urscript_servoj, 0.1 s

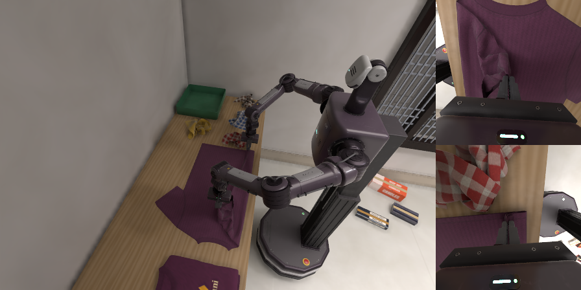R joints 75 50 -107 93 -62 -11 41, 446 -260 50, 0 0 -100, -100 0 0, 3. L joints 84 35 -112 73 -65 3 40, 548 238 93, 0 0 -100, 100 0 0, 2. Torso joints 810. Base. Camera 449 842 1145, 13 -70 -70, -98 -21 2
servoj([1.3004, 0.8746, -1.8604, 1.6212, -1.0773, -0.1929, 0.7230]) # right
rq_move(248) # right
servoj([1.4742, 0.6032, -1.9488, 1.2660, -1.1328, 0.0479, 0.6940]) # left
rq_move(250) # left
set_torso([0.810])
set_base([0.000, 0.000, 0.0000])

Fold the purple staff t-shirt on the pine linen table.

servoj([1.2866, 0.8562, -1.8632, 1.5842, -1.0612, -0.1889, 0.7062]) # right
rq_move(252) # right
servoj([1.4312, 0.5467, -1.9587, 1.1573, -1.0972, 0.0633, 0.6554]) # left
rq_move(252) # left
